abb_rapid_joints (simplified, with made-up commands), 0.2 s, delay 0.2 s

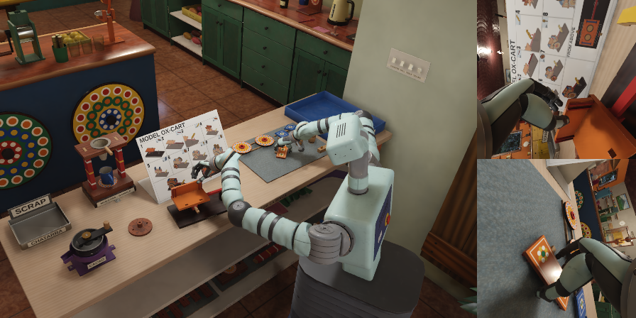R joints 62 93 -80 87 79 -24 13, 542 -547 821, 9 -33 -94, 96 27 0, 42, tips 13 2 104, 13 76 106, 5 37 62. L joints 91 18 -61 60 52 -86 49, 706 3 948, 34 47 -82, -87 49 -9, 18, tips 12 -24 105, 17 -55 105, 3 -54 105. Torso joints 192. Base. Camera -68 1143 2088, 36 -71 -60, -88 -48 4
T_ROB_R: MoveAbsJ [62.2,93.5,-80.1,87.2,78.7,-24.3,13.0], v10, fine, tool0;
T_ROB_R: g_MoveTo 42.0;
T_ROB_R: Set_thumb [12.9,1.7,104.3];
T_ROB_R: Set_index [13.0,75.9,105.5];
T_ROB_R: Set_middle [5.3,36.7,62.5];
T_ROB_L: MoveAbsJ [91.1,17.7,-60.6,59.9,51.7,-86.3,48.7], v10, fine, tool0;
T_ROB_L: g_MoveTo 18.0;
T_ROB_L: Set_thumb [12.2,-23.9,104.6];
T_ROB_L: Set_index [17.2,-54.6,104.9];
T_ROB_L: Set_middle [3.5,-54.4,105.0];
Set_torso [192.5];
Set_base [0.0,0.0,0.0];

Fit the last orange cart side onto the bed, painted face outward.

T_ROB_R: g_MoveTo 26.3;
T_ROB_R: Set_thumb [12.8,12.7,104.3];
T_ROB_R: Set_index [13.1,64.9,105.5];
T_ROB_R: Set_middle [5.3,36.7,62.6];
T_ROB_L: g_MoveTo 18.4;
T_ROB_L: Set_thumb [12.4,-24.0,104.6];
T_ROB_L: Set_index [17.1,-54.7,104.9];
T_ROB_L: Set_middle [3.4,-54.3,105.0];
Set_base [0.1,-0.2,0.0];
